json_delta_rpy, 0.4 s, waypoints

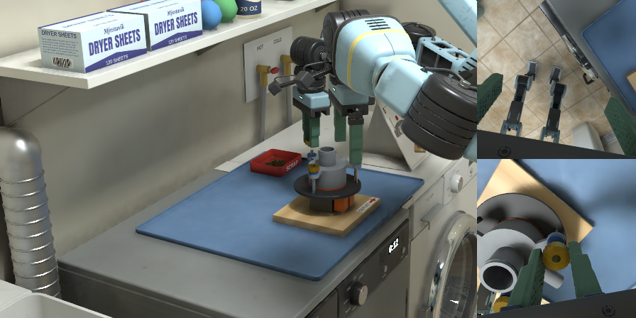R 422 -442 172, 0 0 -100, 22 -97 0, 27. L 432 -20 306, 0 0 -100, 0 -100 0, 110. Base. Camera 735 1301 794, -8 -93 -35, -99 10 -5

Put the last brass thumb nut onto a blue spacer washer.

{"right": {"position": {"x": -1.9, "y": 0.3, "z": -8.8}, "rotation": {"roll": 0.0, "pitch": -0.1, "yaw": 0.0}, "grip": 0.00}, "base": {"forward": 0.0, "left": 0.1, "turn_left": 0.0}}
